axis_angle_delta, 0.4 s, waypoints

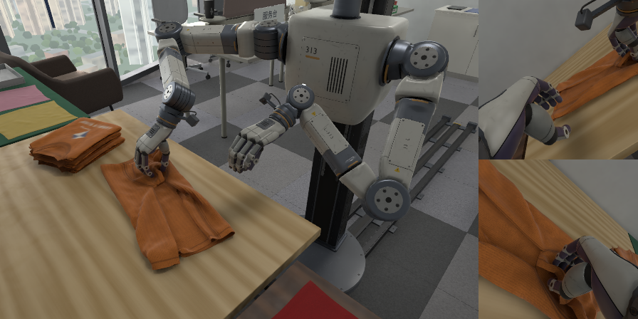R 500 -319 832, 0 0 -100, 97 -25 0, 23, tips 15 28 125, 21 66 125, 4 65 125, -12 67 122, -28 68 109. L 414 -71 907, 41 -11 -91, -88 23 -42, 44, tips 14 -17 124, 21 -76 125, 4 -76 125, -13 -77 122, -28 -78 109. Base. Camera 978 353 1387, -66 -51 -55, -61 79 0

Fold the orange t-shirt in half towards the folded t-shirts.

right position: 0.1 0.3 2.6; rotation: 0.00 0.01 1.00 5.0; gripper: 3.0; thumb: 0.0 -0.5 0.0; index: 0.0 0.3 0.0; middle: 0.0 0.5 0.0; ring: 0.0 0.4 0.0; little: 0.0 0.4 0.0
left rotation: -1.00 -0.06 0.08 0.1; gripper: 4.4; thumb: 0.0 0.0 0.0; index: 0.0 0.1 0.0; middle: 0.0 0.0 0.0; ring: 0.0 0.1 0.0; little: 0.0 0.0 0.0
base: 0.0 0.0 0.0
